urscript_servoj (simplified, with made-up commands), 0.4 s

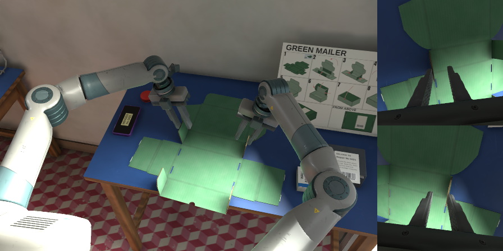R joints 88 33 -83 72 -81 85 -141, 732 -190 89, 1 28 -96, 0 -96 -28, 35. L joints 96 18 -98 68 108 -74 48, 733 33 89, 1 -28 -96, 0 -96 28, 35. Torso joints 599. Base. Camera -37 -312 1080, 59 25 -76, 32 -94 -6
right: servoj([1.5394, 0.5779, -1.4400, 1.2566, -1.4130, 1.4838, -2.4673])
right: rq_move(185)
left: servoj([1.6728, 0.3123, -1.7019, 1.1873, 1.8793, -1.2919, 0.8348])
left: rq_move(186)
set_torso([0.599])
set_base([0.000, 0.000, 0.0000])

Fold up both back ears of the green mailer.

right: servoj([1.4402, 0.5805, -1.3971, 1.2683, -1.3317, 1.3365, -2.5019])
right: rq_move(194)
left: servoj([1.5726, 0.3176, -1.6560, 1.1986, 1.9235, -1.1341, 0.7985])
left: rq_move(193)
set_torso([0.597])
set_base([0.000, 0.000, -0.0003])
